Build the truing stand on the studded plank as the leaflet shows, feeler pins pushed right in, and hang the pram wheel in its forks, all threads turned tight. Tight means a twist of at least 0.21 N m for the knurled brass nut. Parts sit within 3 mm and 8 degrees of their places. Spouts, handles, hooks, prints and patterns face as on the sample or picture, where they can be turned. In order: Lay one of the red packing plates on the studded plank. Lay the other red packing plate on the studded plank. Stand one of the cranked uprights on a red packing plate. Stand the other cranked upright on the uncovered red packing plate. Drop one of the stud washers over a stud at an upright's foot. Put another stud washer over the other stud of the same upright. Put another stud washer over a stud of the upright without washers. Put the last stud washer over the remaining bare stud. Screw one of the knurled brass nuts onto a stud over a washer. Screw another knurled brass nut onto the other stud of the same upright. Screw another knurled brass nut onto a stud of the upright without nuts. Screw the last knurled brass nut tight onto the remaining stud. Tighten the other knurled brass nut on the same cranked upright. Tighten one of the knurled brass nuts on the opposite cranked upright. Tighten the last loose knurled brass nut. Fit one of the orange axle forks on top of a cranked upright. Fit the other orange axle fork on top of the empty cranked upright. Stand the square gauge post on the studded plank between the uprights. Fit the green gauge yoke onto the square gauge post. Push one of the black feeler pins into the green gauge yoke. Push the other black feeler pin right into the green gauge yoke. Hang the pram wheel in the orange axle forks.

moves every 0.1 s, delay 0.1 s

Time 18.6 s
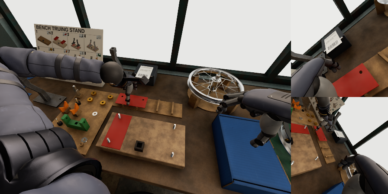C545 R562569294503599511461491592085t515497624i523597625m506597625r490540566l478539559e629531215 L484608360500600502478502402085t515503625i524403625m506403625r490459566l479461560e400542324 E534545

R552495483502521500500
R551496479502521500500e499511451
R549498475502521500500e496512450
R546500470501520500500
R544502465501520500500
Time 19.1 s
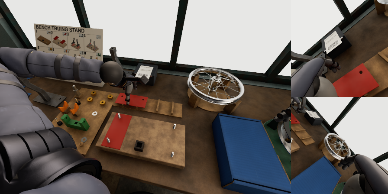C545 R589567282507599514499486599085t515497624i523597625m506597625r490540566l478539559e630537188 L484607360500600502478502402085t515503625i524403625m506403625r490459566l479461560e399543324 E534545

R540504462502520500500
R537505459502520500500
R534506456501520500500
R532507455501519500500
R531507455501518500500
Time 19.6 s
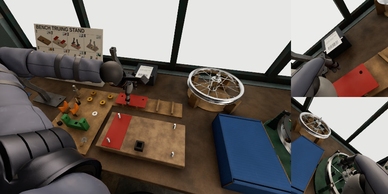C545 R609569261511598514535483592085t515497624i523597625m506597625r490540566l478539559e622550161 L484607360500600502478502402085t515503625i524403625m506403625r490459566l479461560e399543324 E534545

R532507455501518501500e468528462
R532507454501518500500
R531508454502517500500
R530509454501516500500
R530509455501515500500e463521478
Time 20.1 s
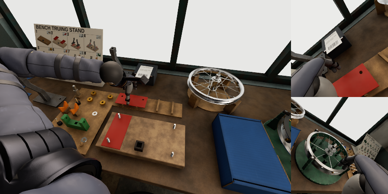C545 R626574236514598513563481576085t515497624i523597625m506597625r490540566l478539559e603565140 L484607360500600502479502402085t515503625i524403625m506403625r490459566l479461560e399543324 E534545

R530512456501514500500e463521481
R530517457501513500500e463519484
R526527461501513500500e463516486
R522535468501512500500e466514489
R514537480500509500500e474511493
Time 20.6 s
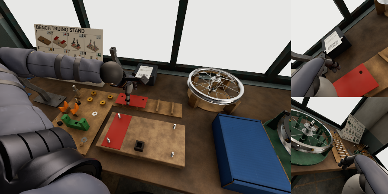C545 R641584214517598512580480557085t515497624i523597625m506597625r490540566l478539559e583575130 L484607360500600502479502402085t515503625i524403625m506403625r490459566l479461560e399542324 E534545

R507533490500506500500e482508497
R502520497
hold
hold
hold
L501512501
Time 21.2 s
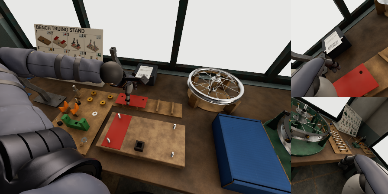C545 R644595210517598511583479551085t515497624i523597625m506597625r490540566l478539559e574579128 L484607360500600502479502402085t515503625i524403625m506403625r490459566l479461560e399543324 E534545

L501522502499501500500
L500522501
L500515500
L500507500
hold
